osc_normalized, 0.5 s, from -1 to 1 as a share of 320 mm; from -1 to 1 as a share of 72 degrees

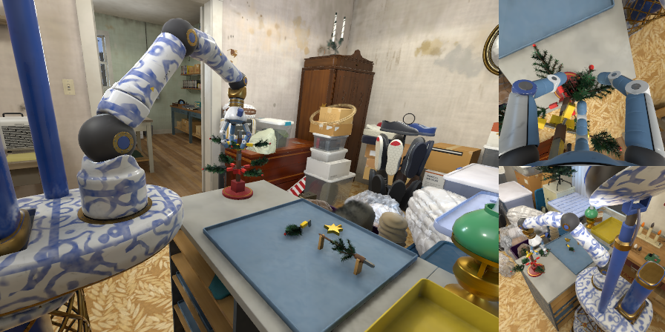R 507 185 248, -16 -20 -97, -62 78 -5, 56, tips 0 -35 147, 30 18 146, -33 19 146. Base. Camera 1 -619 456, 56 77 -29, 81 -58 5

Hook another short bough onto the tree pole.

[0.001, 0.000, -0.002, 0.000, 0.000, 0.000, 0.11, 0.000, -0.027, 0.003, 0.023, 0.015, 0.003, -0.025, 0.018, 0.003, 0.000, 0.000, 0.000]
